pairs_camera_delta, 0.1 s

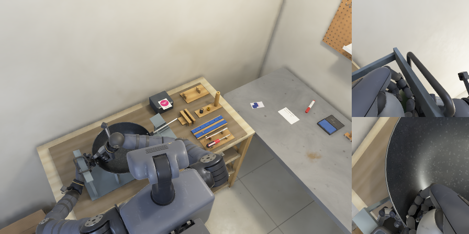R -413 211 1484, -82 55 18, 26 7 96, 0, tips 16 36 105, 19 54 107, 7 43 70, -10 40 62, -22 40 56. L -416 208 1486, 82 -57 2, 53 75 -40, 0, tips 17 -36 106, 19 -55 107, 7 -44 65, -10 -43 57, -22 -41 52. Base. Camera 1478, 2 -62 -78

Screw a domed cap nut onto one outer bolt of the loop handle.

R: position x=+0 y=+1 z=-2 rotation rx=-21.8 ry=+14.5 rz=+3.3 grip=+1 thumb thumb_x=+2 thumb_y=+2 thumb_z=-1 index index_x=+0 index_y=-1 index_z=+0 middle middle_x=+0 middle_y=+0 middle_z=-3 ring ring_x=+0 ring_y=+1 ring_z=-2 little little_x=+1 little_y=+1 little_z=-2 | L: position x=+1 y=+0 z=-1 rotation rx=+0.0 ry=+0.0 rz=+0.1 grip=+1 thumb thumb_x=+1 thumb_y=-3 thumb_z=-1 index index_x=+1 index_y=+4 index_z=-2 middle middle_x=+0 middle_y=+0 middle_z=+0 ring ring_x=+0 ring_y=+0 ring_z=+0 little little_x=+0 little_y=+0 little_z=+0 | base forward=+0 left=+0 turn_left=+0.0
